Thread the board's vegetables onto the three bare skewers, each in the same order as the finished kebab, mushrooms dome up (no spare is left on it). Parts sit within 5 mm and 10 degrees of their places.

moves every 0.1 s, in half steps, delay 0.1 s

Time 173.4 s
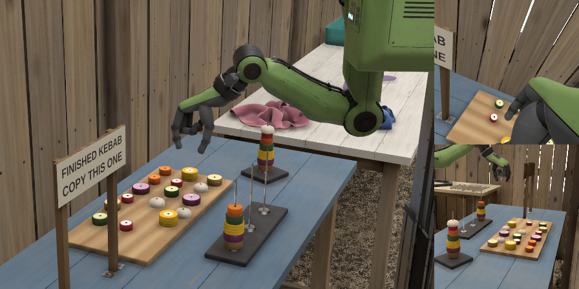C521 R487642618489597478410500544024t515520624i515574625m507543574r490540566e581624635

R412550533494514505500
R417560529494512505500
R427572526495510504500
R438582524495506504500
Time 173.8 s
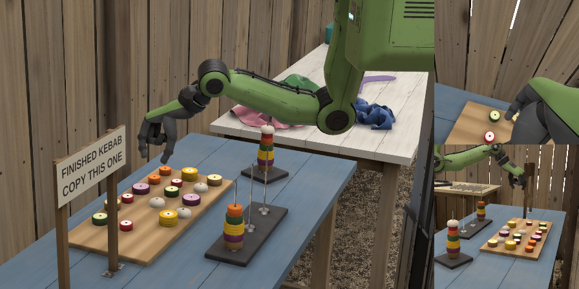C521 R467652625484596475416500554024t515520624i515574625m507543574r490540566e567624636

R450592520496504505500
R463598517495502504500
R477594512
R488582507
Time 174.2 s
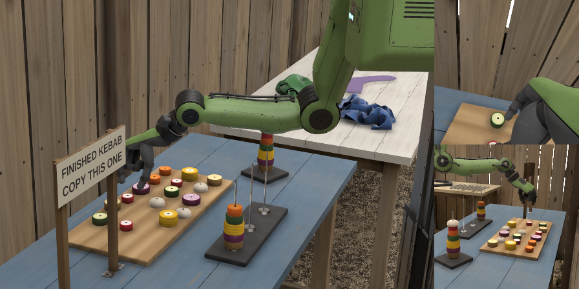C521 R455672628481594473418500557024t515520624i515574625m507543574r490540566e559623634

R495562504500498503500
R500538503
R502520503
R501506502
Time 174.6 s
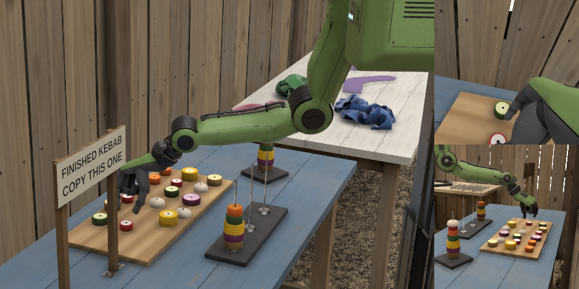C521 R453685629481594471417500556024t515520624i515574625m507543574r490540566e555623632

hold
hold
R499512498502498499500
R498526497
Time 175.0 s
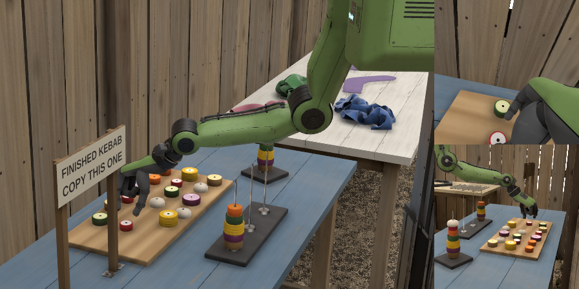C521 R453686629481594472417500556024t515520624i515574625m507543574r490540566e555623632

R496538495500498500500
R498540497500498500500t500504500i500496500
R500530497t500505500i500495500
R499516498t500505500
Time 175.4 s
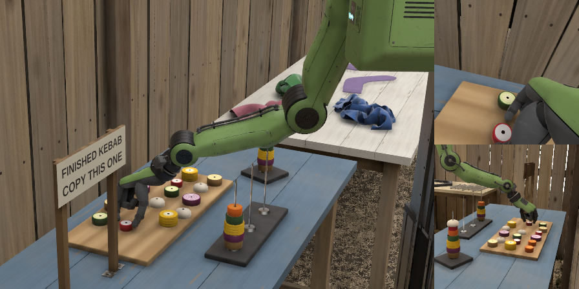C521 R453694629482594471416500554021t515522624i515572625m507543574r490540566e552622630

R500508500t500504500i500495500
Rt500504500i500495500
Rt500501500i500499500
Rt500505499i500496499m500500499r500500499
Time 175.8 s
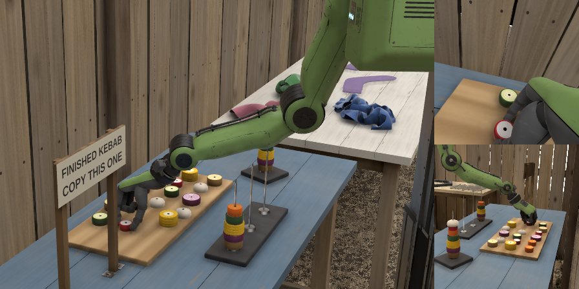C521 R453696628482594471416500554016t515525625i515568626m507543574r490540566e550622630

R500498500t500509498i501492498m500500497r500500497
R500486500
R503470500t500509498i501491498m500500497r500500497
R513446498m500500497r500500497
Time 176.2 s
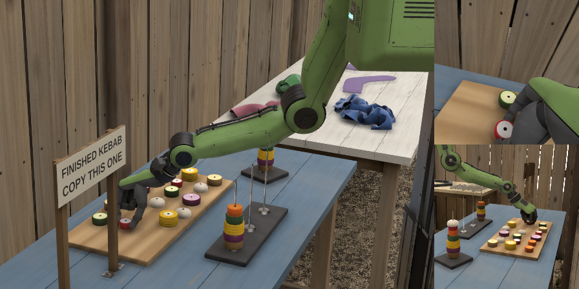C521 R453694629482594471416500554014t515526624i515568625m507543572r490540563e551622630

R526426491t501509498m500500497r500500497
R544420485m500500497r500500497
R557424480500498500500
R566430479500496500500m500500497r500501497
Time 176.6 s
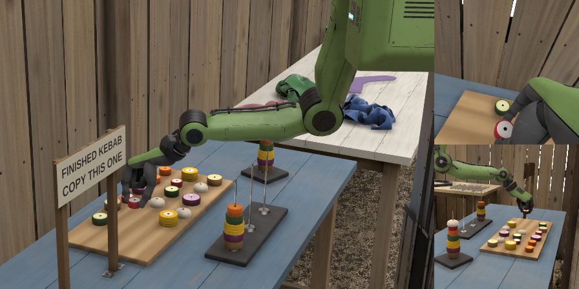C521 R460678627481594472416500555014t515527624i515568625m507543568r490540560e561624632

R572436477500496500500
R575442474500494500500m500500497r500501498
R580446473500492500500
R583448471500492500500m500501498r500501499
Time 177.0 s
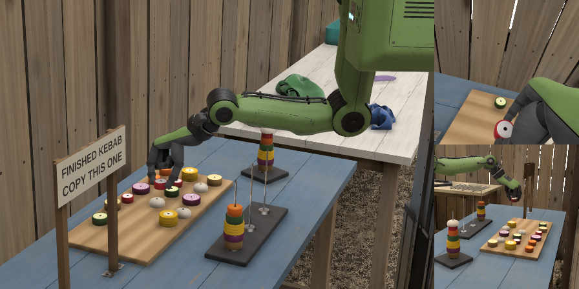C521 R476664622482594472414499551014t515527624i515568625m507543565r490542557e577625635

R585452470500492500500
R585458470500490500500
R587462470499490498500
R587466470499490498500
